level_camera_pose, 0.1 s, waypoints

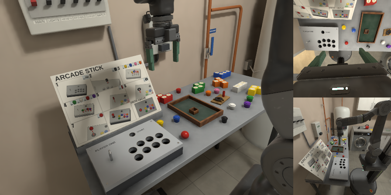R 46 178 606, 0 100 0, 77 0 63, 110. Base. Camera 1305, -4 46 89, 100 9 0
R512544402500600500577500563110 B500500500

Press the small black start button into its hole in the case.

B515448476
